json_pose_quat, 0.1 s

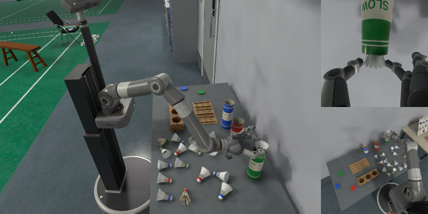R 913 -236 261, 98 14 -12, -14 99 0, 60, tips 0 -44 176, 30 107 170, 0 39 178, -30 105 171. Base. Camera 580 -1069 1133, -16 79 -59, 99 12 -9
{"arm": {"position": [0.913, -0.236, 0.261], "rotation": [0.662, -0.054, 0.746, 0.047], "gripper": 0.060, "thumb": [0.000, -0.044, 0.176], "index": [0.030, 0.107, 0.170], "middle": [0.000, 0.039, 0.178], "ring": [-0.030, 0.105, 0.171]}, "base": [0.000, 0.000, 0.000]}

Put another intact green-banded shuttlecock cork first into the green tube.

{"arm": {"position": [0.914, -0.236, 0.248], "gripper": 0.045, "thumb": [0.000, -0.040, 0.176], "middle": [0.000, 0.034, 0.177]}}
